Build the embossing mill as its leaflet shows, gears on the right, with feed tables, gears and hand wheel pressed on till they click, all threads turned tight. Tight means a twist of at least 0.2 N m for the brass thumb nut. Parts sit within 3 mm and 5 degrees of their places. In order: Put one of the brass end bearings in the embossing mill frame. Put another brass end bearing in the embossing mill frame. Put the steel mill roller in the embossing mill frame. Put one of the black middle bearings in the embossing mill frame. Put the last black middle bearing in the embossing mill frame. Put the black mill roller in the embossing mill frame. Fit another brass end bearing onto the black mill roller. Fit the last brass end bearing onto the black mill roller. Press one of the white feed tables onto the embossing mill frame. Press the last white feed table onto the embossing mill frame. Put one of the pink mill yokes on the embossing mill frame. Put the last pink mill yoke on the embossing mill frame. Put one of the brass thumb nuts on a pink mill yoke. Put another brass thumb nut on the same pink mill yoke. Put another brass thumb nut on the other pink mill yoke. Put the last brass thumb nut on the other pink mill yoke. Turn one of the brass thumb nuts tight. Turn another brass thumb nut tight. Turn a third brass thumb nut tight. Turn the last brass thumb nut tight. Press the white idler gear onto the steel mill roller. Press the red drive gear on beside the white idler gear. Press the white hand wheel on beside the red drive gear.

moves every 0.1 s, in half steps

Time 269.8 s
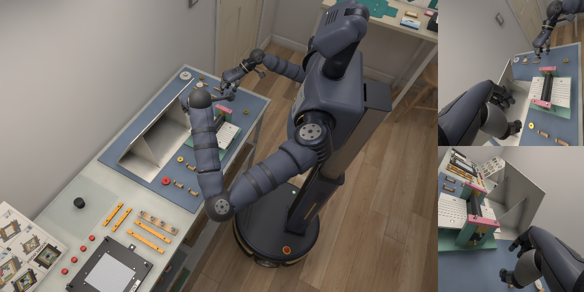C555 R525768517477597488410475466022t515519624i515570625m506543574r490540566l478540559e631753529 L494714432500600500526500403034t515477625i521428625m504429626r488428622l473426609e513703339

R494518548504534490500i500502500
R494518548504534490500m500500501
R494516548503534490500
R493516546503534490500
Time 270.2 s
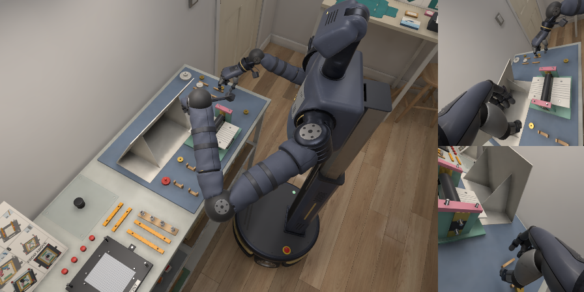C555 R523772528483598495402482489024t515520624i515573625m506543575r491540566l478539560e629755526 L494714432500600500526500403034t515477625i521428625m504429626r488428622l473426609e513703339

R491516547503534490500
R492518549503536490500e476516478
R492518549502536488500r499500500e472514479
R494516548500534489500e470512484
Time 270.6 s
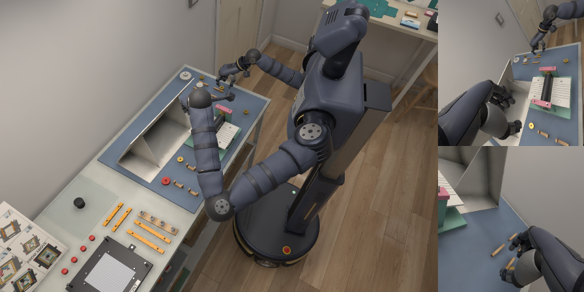C555 R522776538490599499402490515024t515520624i515573625m506543575r490540566l478539560e624758522 L494714432500600500526500403034t515477625i521428625m504429626r488428622l473426609e513703339

R494516548500534489500
R494518548500534489500
R492520549500534489500
R492530544501532491500
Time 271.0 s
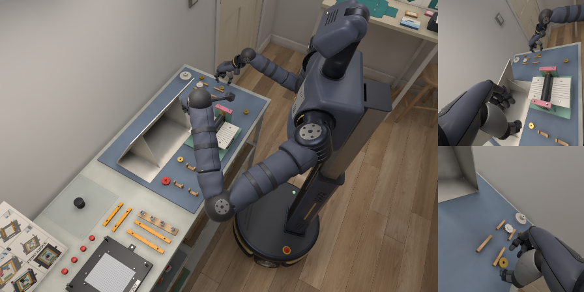C555 R521780549497600500408498539024t515520624i515574625m506543575r490540566l478539560e617760520 L494714432500600500526500403034t515477625i521428625m504429626r488428622l473426609e513703339

R495536535501524493500
R497536519500512496500
R500528506
R501516502500502500500
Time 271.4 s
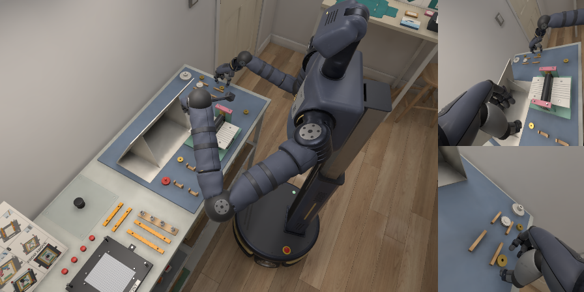C555 R520787552500600500411500547024t515520624i515574625m506543575r490540566l478539560e615761519 L494714432500600500526500403034t515477625i521428625m504429626r488428622l473426609e513703339

hold
hold
R499512498
R499526498
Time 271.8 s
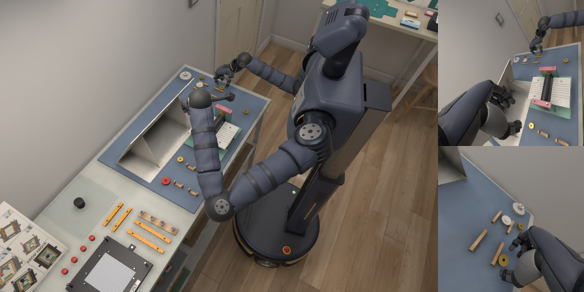C555 R520789552500600500412500547024t515520624i515574625m506543575r490540566l478539560e615761518 L494714432500600500526500403034t515477625i521428625m504429626r488428622l473426609e513703339

R502532499
R500526500
R500516500
hold
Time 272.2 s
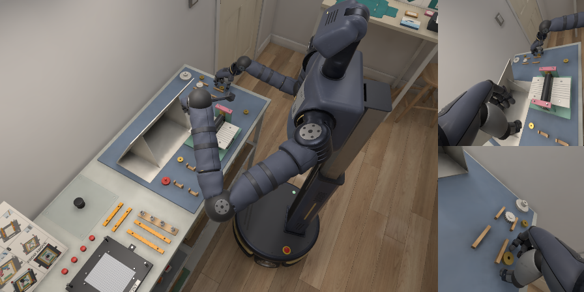C555 R520793552500600500412500547024t515520624i515574625m506543575r490540566l478539560e616761517 L494714432500600500526500403034t515477625i521428625m504429626r488428622l473426609e513703339

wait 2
Rt500505500i500496500
hold
Rt500505500i500496500
Rt500504500i500496500
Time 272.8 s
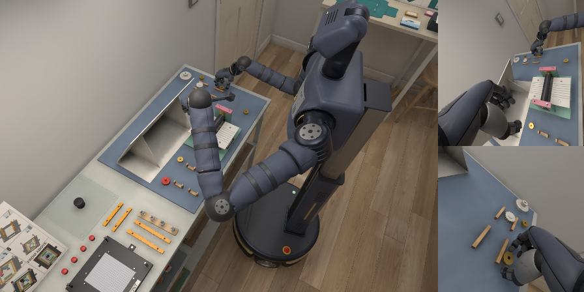C555 R520793552500600500412500547017t515524624i515570625m506543575r490540566l478539560e616761516 L494714432500600500526500403034t515477625i521428625m504429626r488428622l473426609e513703339

Rt500504500i500496500
Rt500504500i500496500
Rt500504500i500495500
Rt500502500i500495500
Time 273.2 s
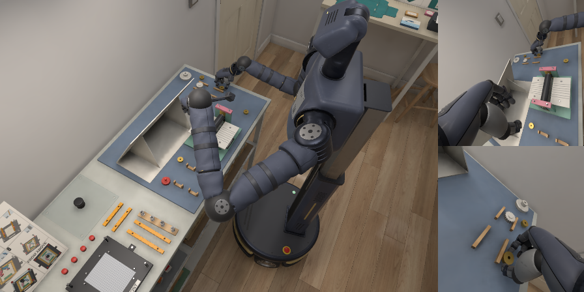C555 R520793552500600500412500547012t515528625i516566626m506543575r490540566l478539560e616761516 L494714432500600500526500403034t515477625i521428625m504429626r488428622l473426609e513703339

Rt500502499i500498499
Rt500506498i500494498m500500498r500501498l501501499
Rt501509497i501492497m500500497r500500497l501501497
Rt500509498m500500497
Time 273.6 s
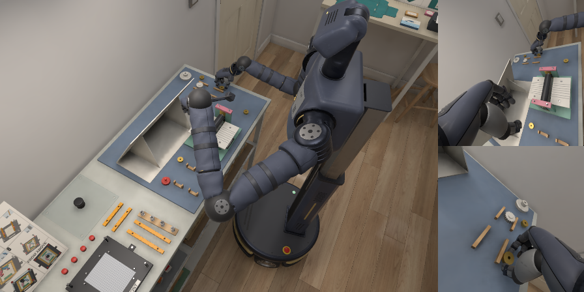C555 R520793552500600500412500547010t515529624i515565625m506543573r490540564l479540558e616761516 L494714432500600500526500403034t515477625i521428625m504429626r488428622l473426609e513703339

Rm500500497r500500497l501500497
Rm500500497r500500497
Rm500500497l500500498
Rm500500497r500500497l500500498
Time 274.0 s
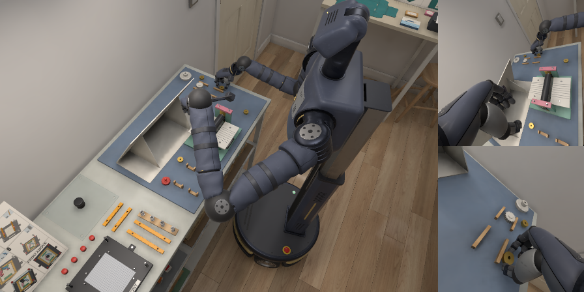C555 R520793552500600500412500547010t515529624i515565625m506543569r490540561l479540555e616761516 L494714432500600500526500403034t515477625i521428625m504429626r488428622l473426609e513703339

hold
R501490497500498500500t501508498m500500497r500501497l500501498
R500474496500496500500
R501464487500488500500m500500497r500501498l500501498
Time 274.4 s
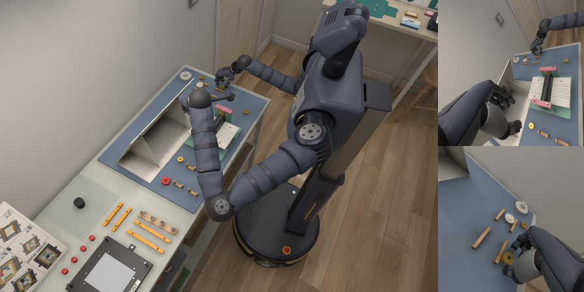C555 R520790551500600500411500545010t515529624i515565625m506544566r490541558l478541553e616761517 L494714432500600500526500403034t515477625i521428625m504429626r488428622l473426609e513703339

R502464473500476500500
R505470464500468500500
R505474459500464500500m500501499r500501499l500501499
R506478457500462500500
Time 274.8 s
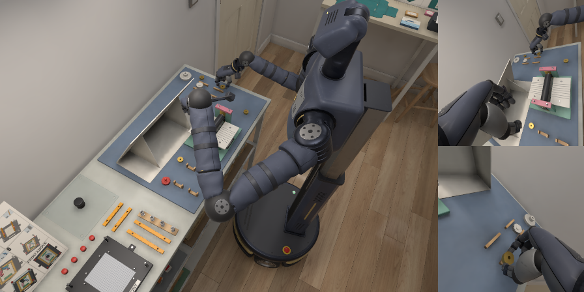C555 R521784544500600501403500523010t515529624i515565625m506544564r490541556l478542551e618759522 L494714432500600500526500403034t515477625i521428625m504429626r488428622l473426609e513703339

R505478455500462500500
R503478455500462500500m500501499r499502499
R504476457500462500500
R504476457497462499500
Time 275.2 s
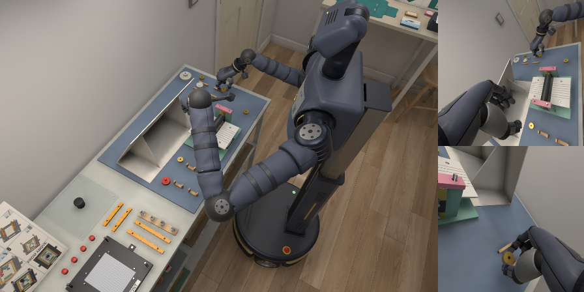C555 R522779534500600501400500494011t515529624i515565625m506545563r490543556l478542551e621756528 L494714432500600500526500403034t515477625i521428625m504429626r488428622l473426609e513703339

R504476457497464499500
R504476457500464500500
R506478457500462500500
R504478457500462500500e485492517
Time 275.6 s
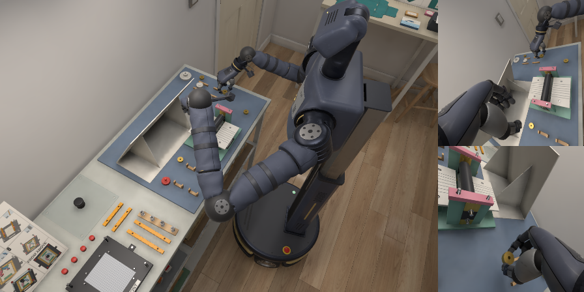C555 R523774525500600501406500467011t515529624i515565625m506545562r489543556l478542551e619753533 L494714432500600500526500403034t515477625i521428625m504429626r488428622l473426609e513703339

R504478457497462499500
R503476455497462499500
R504478457500462500500
R504478457500462500500
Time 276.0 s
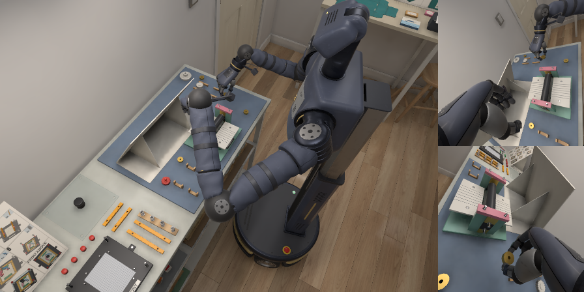C555 R524770516500600501418501442011t515529624i515565625m506545562r489543556l478542551e615751537 L494714432500600500526500403034t515477625i521428625m504429626r488428622l473426609e513703339

R504476457499462498500
R503476455499464498500
R504476457498464501500
R506478457498462501500
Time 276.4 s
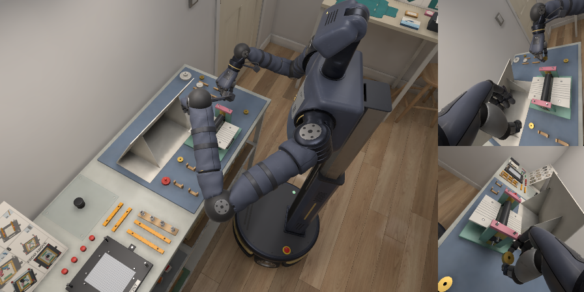C555 R525765506500600501437501422011t515529624i515565625m506545562r489543556l478542551e608749540 L494714432500600500526500403034t515477625i521428625m504429626r488428622l473426609e513703339

R506478457500462500500e459498500
R504476457499462498500e455498495
R503476455499462498500
R503478455500464500500
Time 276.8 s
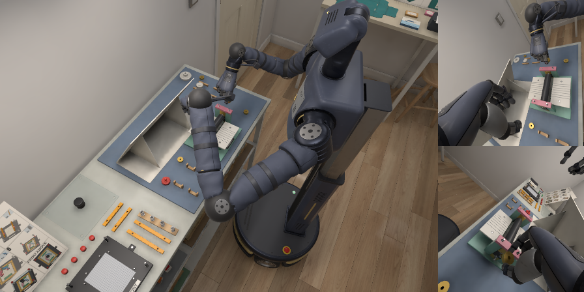C555 R526760498500600501459501409011t515529624i515565625m506545562r489543556l478542551e599749539 L494714432500600500526500403034t515477625i521428625m504429626r488428622l473426609e513703339

R504478457500464500500
R504478457499464498500
R503482460499464498500e455482507
R502498469498472501500e470482512
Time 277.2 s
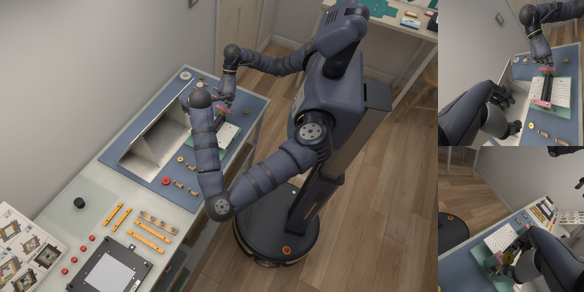C555 R526756488500600501487501401011t515529624i515565625m506545562r489543556l478542551e589746539 L494714432500600500526500403034t515477625i521428625m504429626r488428622l473426609e513703339

R503518481498484501500
R503522490500492500500
R501512497500498500500
hold
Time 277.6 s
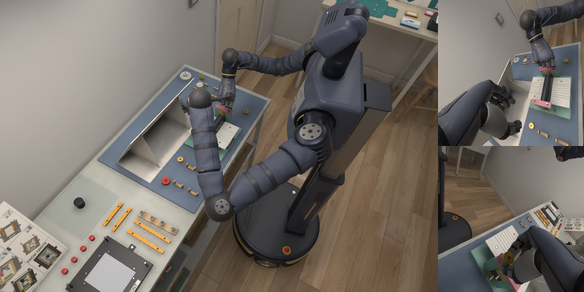C555 R527759486500600501492501400011t515529624i515565625m506545562r489543556l478542551e588746539 L494714432500600500526500403034t515477625i521428625m504429626r488428622l473426609e513703339

hold
hold
R500506500
R499510498501500497500
R499512498
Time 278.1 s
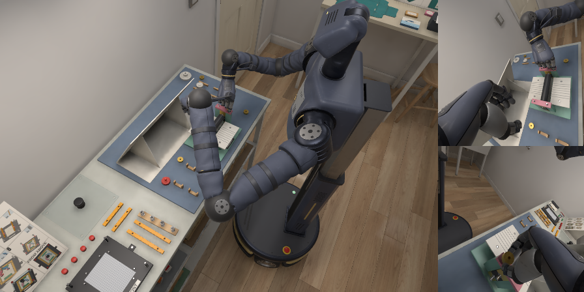C555 R527761486501600501492501400011t515529624i515565625m506545562r489543556l478542551e589746539 L494714432500600500526500403034t515477625i521428625m504429626r488428622l473426609e513703339

R500510500
R500508500
hold
hold
Rt501506498i501495499
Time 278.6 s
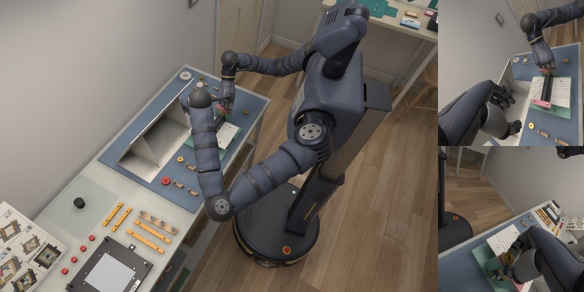C555 R526762486501600501492501400012t515528624i516565625m506545562r489543556l478542551e589746539 L494714432500600500526500403034t515477625i521428625m504429626r488428622l473426609e513703339

Rt500502500i500498500
Rt500499500i500501500
Rt500498500i500502500
Rt500497500i500503500
Rt500497500i500504500
Rt500496500i500502500m500500501r500499501l500500501
Ri500502500m500499505r500498504l501498504
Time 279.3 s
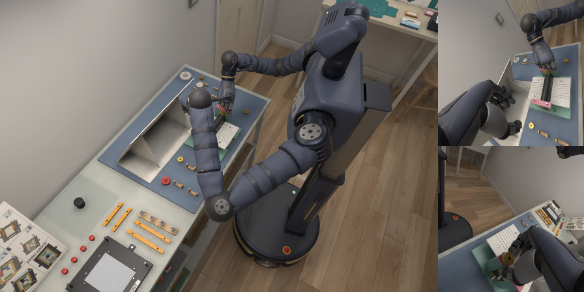C555 R526762486501600501492501400018t515524624i515569625m506545563r489543556l478542551e589747539 L494714432500600500526500403034t515477625i521428625m504429626r488428622l473426609e513703339

R500498500i500502500m500498507l500499503
R501488502m500498508r500499506l500499504
R501476502m500500506l500500503
R499470507500502500500m500500504r500500504l501500503
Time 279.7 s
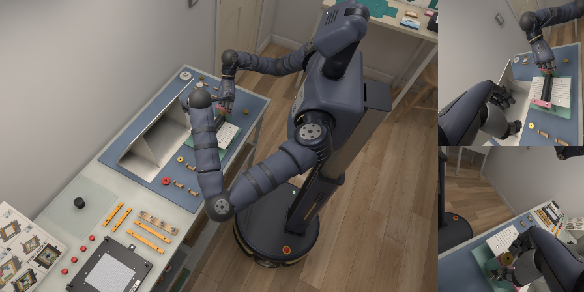C555 R527760486501600501492501400020t515522624i515571625m506543572r490541562l478540556e588746539 L494714432500600500526500403034t515477625i521428625m504429626r488428622l473426609e513703339

R497470514500506500500
R496478528500510500500m500500502r500500502l500500502
R494486539500512500500l500500501
R491490547500516500500
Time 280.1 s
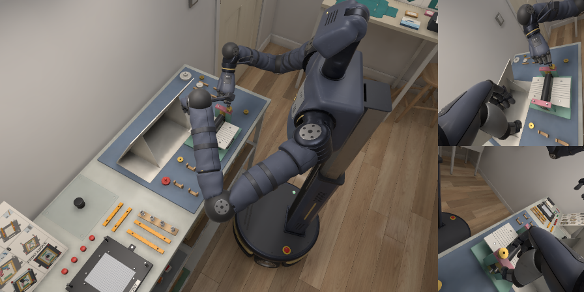C555 R526755492501600501486501401020t515522624i515571625m506543574r490541565l478540558e588744542 L494714432500600500526500403034t515477625i521428625m504429626r488428622l473426609e513703339

R489492552500518500500r500499501l501499501
R487492568500524500500
R483494585500530500500
R477500596500536500500e531488522
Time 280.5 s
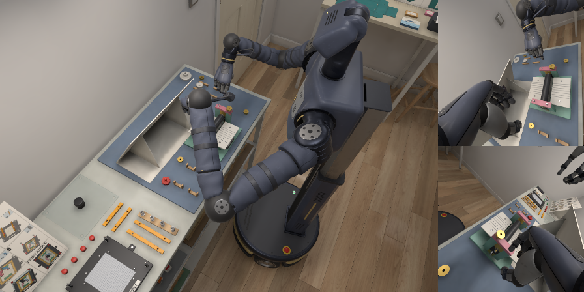C555 R522753506501600501469501405020t515522624i515571625m506543574r490540566l479539559e593740548 L494714432500600500526500403034t515477625i521428625m504429626r488428622l473426609e513703339

R473510597500536500500
R467520593501536502500
R463526591501536502500
R461534589501538502500
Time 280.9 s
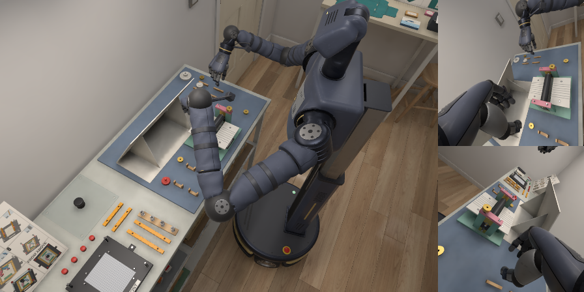C555 R516757526501600500444500417020t515522624i515571625m506543574r490540566l479539559e598739550 L494714432500600500526500403034t515477625i521428625m504429626r488428622l473426609e513703339

R458538588503538501500
R458542586503536501500
R458544586501536502500
R457546585501538502500
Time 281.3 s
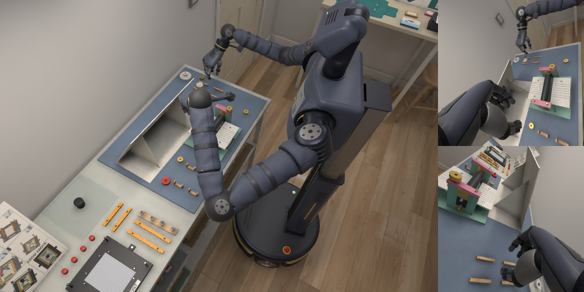C555 R507766545501600500424500435020t515522624i515571625m506543574r490540566l479539559e597738551 L494714432500600500526500403034t515477625i521428625m504429626r488428622l473426609e513703339

R454546584501538502500
R454546584501536502500
R455548581503536501500
R459552573503532501500
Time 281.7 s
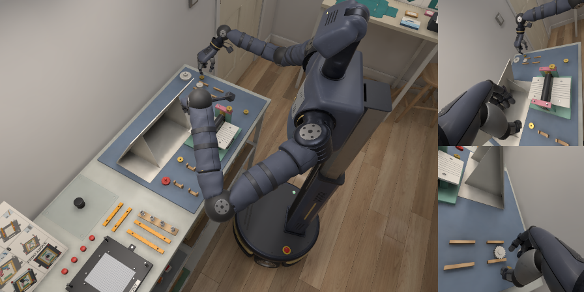C555 R497776563500600500409500458020t515522624i515571625m506543574r490540566l479539559e591738549 L494714432500600500526500403034t515477625i521428625m504429626r488428622l473426609e513703339

R466554559503528501500
R478548537503518501500
R490540513
R498522501
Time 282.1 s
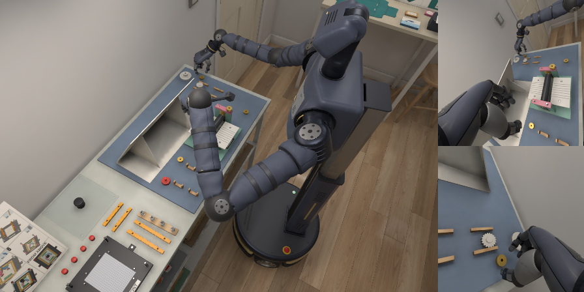C555 R493786572500600500404500471020t515522624i515571625m506543574r490540566l479539559e585738547 L494714432500600500526500403034t515477625i521428625m504429626r488428622l473426609e513703339

hold
R499500498
hold
R499502498t500497500i499503500
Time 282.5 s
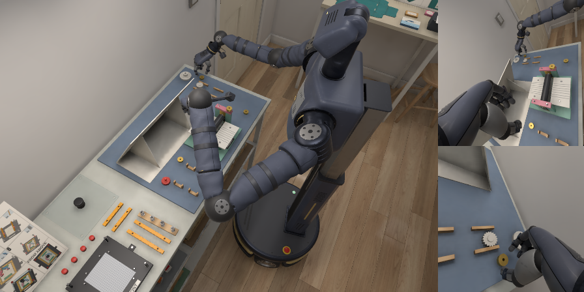C555 R493787572500600501404500471020t515522624i515571625m506543574r490540566l479539559e585738547 L494714432500600500526500403034t515477625i521428625m504429626r488428622l473426609e513703339

R497512499
R497526499i500502500
R499530498498500501500
R500528500
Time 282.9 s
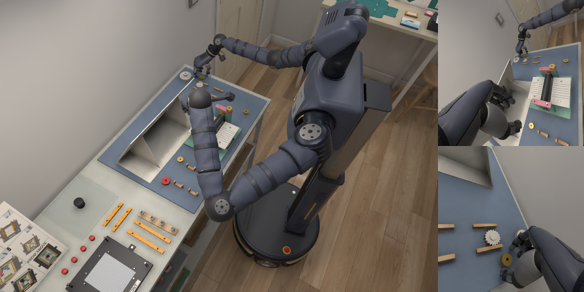C555 R492792572500600500404500471024t515520624i515574625m506543575r490540566l479539559e584739546 L494714432500600500526500403034t515477625i521428625m504429626r488428622l473426609e513703339

R501518502500500500500
hold
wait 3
Rt501504500i500497500
Rt501505500i500496500
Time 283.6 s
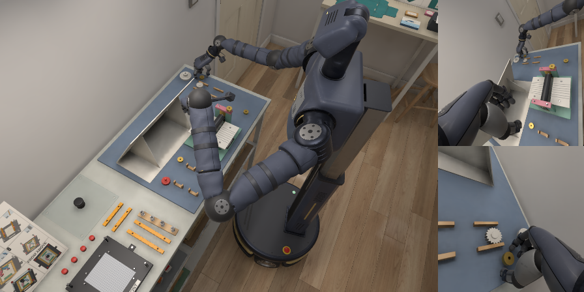C555 R492794572500600500404500471023t515520624i515573625m506543575r490540566l479539559e584739545 L494714432500600500526500403034t515477625i521428625m504429626r488428622l473426609e513703339

hold
Rt500504500i500496500
Rt500503500
Rt500503500i500496500
Rt500504500i500496500
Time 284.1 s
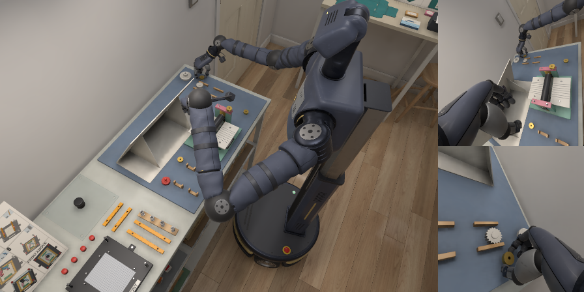C555 R492794572500600500404500471014t515527624i515567625m506543575r490540566l479539559e584739545 L494714432500600500526500403034t515477625i521428625m504429626r488428622l473426609e513703339

hold
Rt499500500i499500500
Rt500504499i500496499m500500498r500500499
Rt500508498i501492498m500500497r500500497l501500497
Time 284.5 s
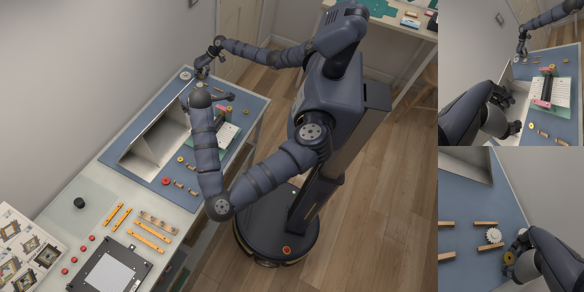C555 R492794572500600500404500471012t515528624i515566625m507543573r490540565l479539559e584739545 L494714432500600500526500403034t515477625i521428625m504429626r488428622l473426609e513703339

Rt501508498m500500497
Rt501508498i501492498m500500497r500500497
Rt501508498m500500497r500500497l501500498
Rm500500497l500500498
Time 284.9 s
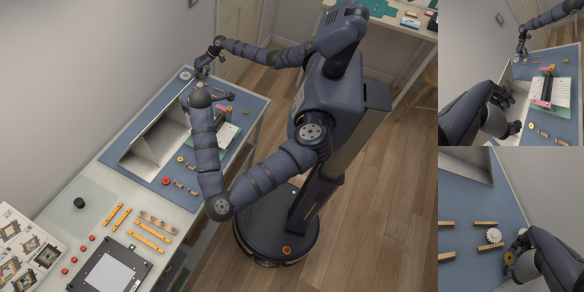C555 R492794572500600500404500471011t515529624i515565625m507544570r490540562l479539556e584739545 L494714432500600500526500403034t515477625i521428625m504429626r488428622l473426609e513703339

R501496497m500500497r500500497l500500498
R500482496m500500497r500501497l500500498
R503466490
R513456462500496500500m500500497r500501498l500501498
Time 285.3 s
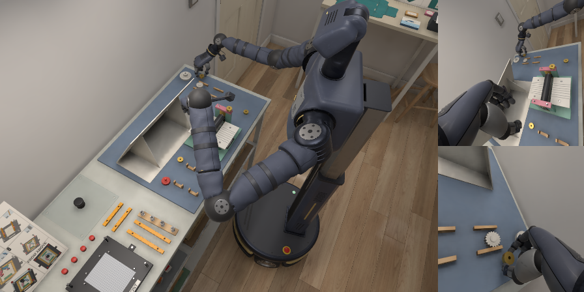C555 R493789570500600500404500470011t515529624i515565625m507544566r490541559l479540553e585739546 L494714432500600500526500403034t515477625i521428625m504429626r488428622l473426609e513703339

R521454431500490500500
R526456410500488500500
R526456405500488500500m500501498r500501499l500501499
R527456403499488498500
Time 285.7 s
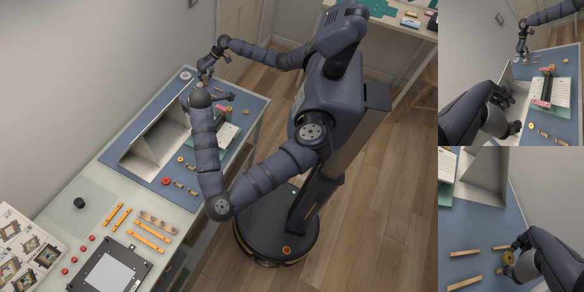C555 R498779551499600501407500462011t515529624i515565625m507544563r490541557l478541552e595743545 L494714432500600500526500403034t515477625i521428625m504429626r488428622l473426609e513703339

R527458403497488499500e525516488
R527458403497490499500r500501499
R527458403499490498500
R527458403500488500500
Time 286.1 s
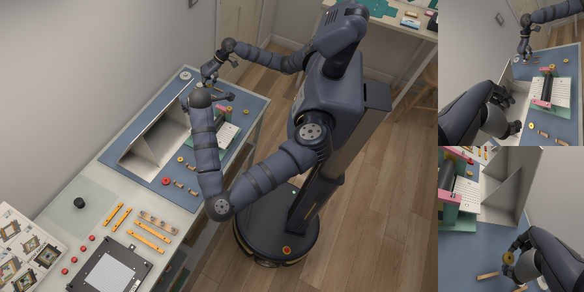C555 R504770530500600501411500455011t515529624i515565625m507545563r490542556l478541551e599746543 L494714432500600500526500403034t515477625i521428625m504429626r488428622l473426609e513703339

R527458403498488501500
R527458403497488499500
R525458403499488498500
R526456405499488498500
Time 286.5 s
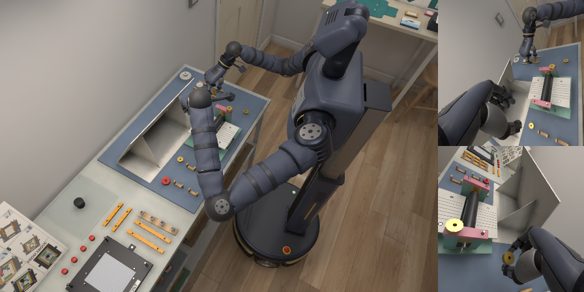C555 R510761510500600500415500448011t515529624i515565625m507545563r490542556l478541551e599747541 L494714432500600500526500403034t515477625i521428625m504429626r488428622l473426609e513703339

R525460408500488500500e475512476
R521470420498490501500
R517482437498492501500
R511504463
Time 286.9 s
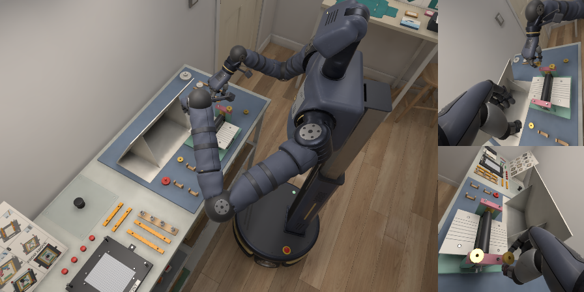C555 R514756494499600500419499442011t515529624i515565625m507545563r490542556l478541551e594750536 L494714432500600500526500403034t515477625i521428625m504429626r488428622l473426609e513703339

R505520485499498498500
R501520497
hold
R500500500
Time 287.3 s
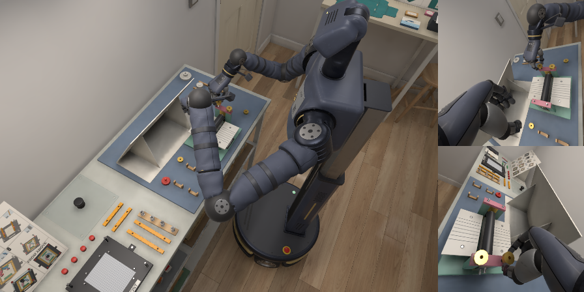C555 R514759493500600500419500442011t515529624i515565625m507545563r490542556l478541551e595751535 L494714432500600500526500403034t515477625i521428625m504429626r488428622l473426609e513703339

hold
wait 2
R500506500501500502500
R502512499
R502514499
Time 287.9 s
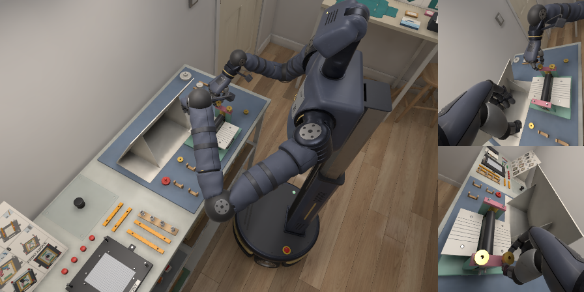C555 R514760493499600500419500442011t515529624i515565625m507545563r490542556l478541551e596751535 L494714432500600500526500403034t515477625i521428625m504429626r488428622l473426609e513703339

R500512500
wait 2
R500500500
hold
Rt501506499i501494499
Rt500502500i500498500
Rt500499500i500501500
Rt500498500i500502500
Rt500497500i500503500
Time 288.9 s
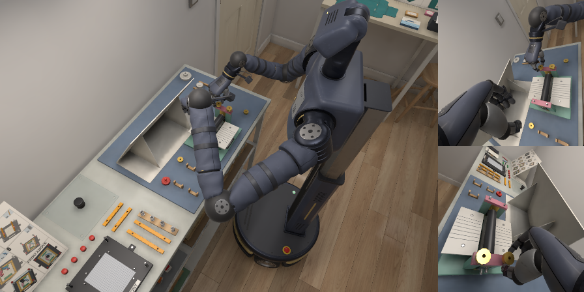C555 R514762493499600500419499442014t515526624i515567625m507545563r490542556l478541551e597751535 L494714432500600500526500403034t515477625i521428625m504429626r488428622l473426609e513703339

Rt500497500i500503500
Rt500497500m500500502r500499501l500499501
Ri500502500m500499506r500497503l500499504
Rt500498500r500499506l500499503
Rm499500506r500499505l501499506
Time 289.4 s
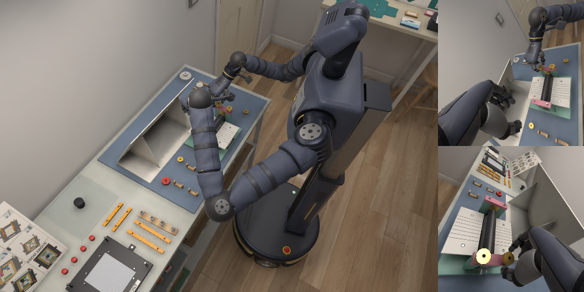C555 R514762493499600500419499442019t515523624i515570625m507544568r490540560l478540554e597751535 L494714432500600500526500403034t515477625i521428625m504429626r488428622l473426609e513703339

R500498500i500501500m499500506
R500488500r500500502l501499504
R503476501m500500502r500500502
R508470503500498500500m500500501r500500502
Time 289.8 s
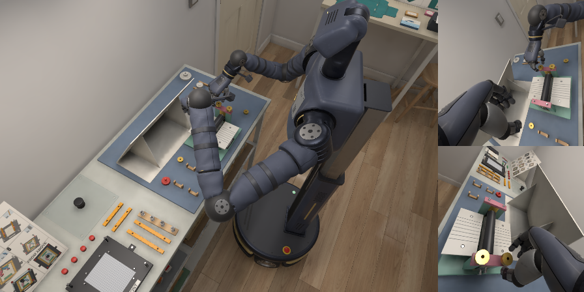C555 R514760493499600500419499442020t515522624i515572625m506543573r490540564l479539559e596751535 L494714432500600500526500403034t515477625i521428625m504429626r488428622l473426609e513703339

R516470507500494500500m500500501r500500502
R526474511500490500500
R537480517500484500500
R548486522500480500500r500500501
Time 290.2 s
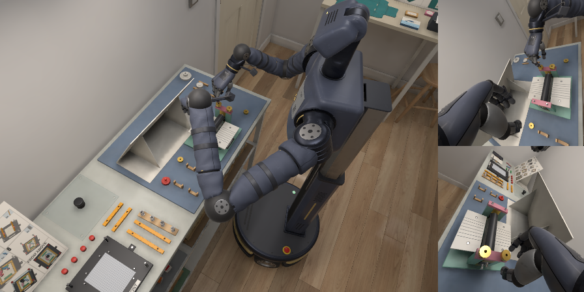C555 R520754495499600500423499436020t515522624i515572625m506543574r490540565l479539559e598748540 L494714432500600500526500403034t515477625i521428625m504429626r488428622l473426609e513703339

R556494525500476500500e547486526
R563508528499470498500e562486524
R569526530499464498500
R566548529499462498500
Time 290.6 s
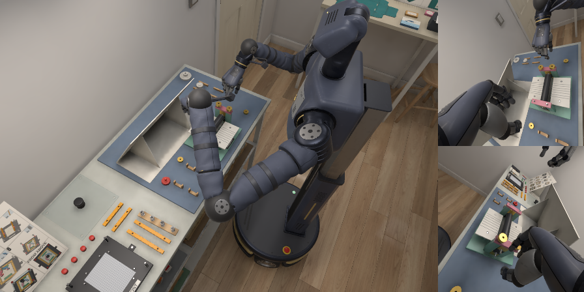C555 R533756501499600500439499421020t515522624i515572625m506543574r490540566l479539559e611745545 L494714432500600500526500403034t515477625i521428625m504429626r488428622l473426609e513703339

R561566529500462500500
R556578527502462499500
R553584524502462499500
R548586522499464498500e542494496
